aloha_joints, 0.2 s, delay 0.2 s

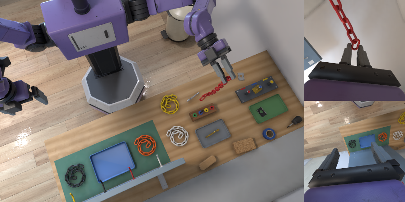R joints 167 19 29 65 32 -143 73, 454 -251 1292, 0 0 -100, 0 100 0, 94. L joints 134 74 83 109 -98 -80 27, 581 393 1283, 94 19 -27, 4 74 67, 20. Torso joints 678. Camera 770 39 1994, -27 11 -96, 34 94 1
[2.344, 1.296, 1.448, 1.896, -1.705, -1.389, 0.464, 0.21, 2.911, 0.332, 0.500, 1.132, 0.551, -2.492, 1.272, 1.00, 0.678]

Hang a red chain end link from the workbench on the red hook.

[2.275, 1.055, 1.456, 1.900, -1.841, -1.409, 0.961, 0.00, 2.910, 0.330, 0.498, 1.126, 0.558, -2.499, 1.274, 1.00, 0.677]
